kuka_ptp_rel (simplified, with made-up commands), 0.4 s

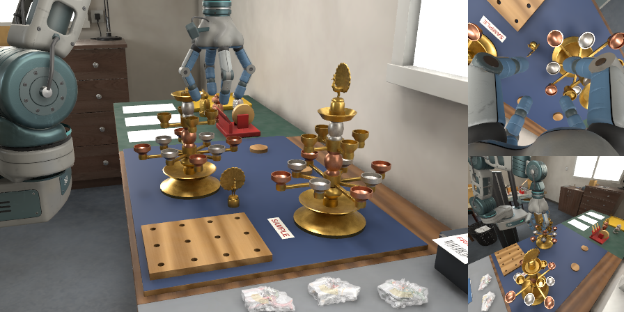R joints 56 -88 19 87 -1 74 -60, 497 73 267, 0 0 -100, -3 100 0, 75, tips 0 -47 157, 47 0 157, 0 47 157, -47 0 157. Torso joints 584. Base. Camera 270 -872 460, 25 91 -33, 96 -27 0

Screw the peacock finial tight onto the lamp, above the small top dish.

PTP_REL {A1 3.48, A2 1.85, A3 6.39, A4 5.23, A5 0.02, A6 -11.66, A7 -33.53}
GRIP(75.8)
